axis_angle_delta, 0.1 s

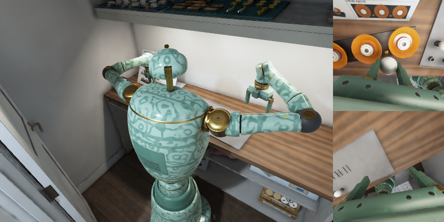R 370 -336 1087, -2 0 -100, -39 -92 1, 110. L 452 423 989, -1 -1 -100, -29 -96 2, 43. Base. Camera -541 -443 1772, 62 48 -63, 54 -83 -10

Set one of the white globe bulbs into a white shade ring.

right position: 0.0 0.0 0.0
left position: 1.4 4.7 -0.3; rotation: 0.01 -0.02 1.00 8.3; gripper: 3.7
base: 0.0 0.0 0.0
